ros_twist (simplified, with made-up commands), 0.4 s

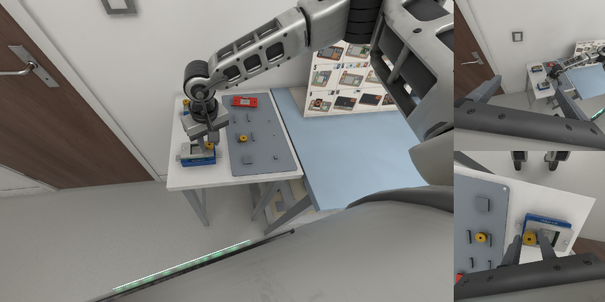R 407 -58 926, 0 0 -100, -24 97 0, 33. L 259 258 1410, 71 -40 -58, -55 -83 -10, 110. Base. Head -17 56. Camera 108 -21 1329, 53 -17 -83, -30 -95 0

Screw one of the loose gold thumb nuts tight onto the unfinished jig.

right_twist: {linear: {x: 0.001, y: 0.000, z: 0.001}, angular: {x: 0.00, y: 0.00, z: 1.92}}
right_gripper: {position: 0.000}
left_twist: {linear: {x: 0.000, y: 0.000, z: 0.000}, angular: {x: 0.00, y: 0.00, z: 0.00}}
left_gripper: {position: 0.110}
cmd_vel: {linear: {x: 0.000, y: 0.000}, angular: {z: 0.000}}
head: {pan: 0.00, tilt: 0.00}
